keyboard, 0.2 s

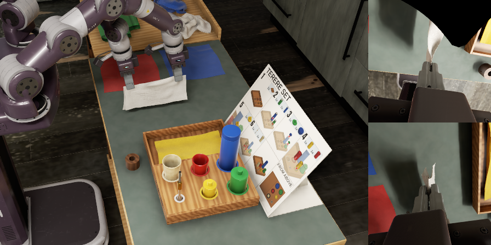R -2 992 1301, 12 99 4, 27 0 -96, 7. L -171 992 1249, 13 99 -2, 27 -6 -96, 2. Base. Camera 1158, 1 68 73, 100 -2 0

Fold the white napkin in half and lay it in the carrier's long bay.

R> d8 r1 s11 k1 l1 x3 L> d8 s11 k2 x2
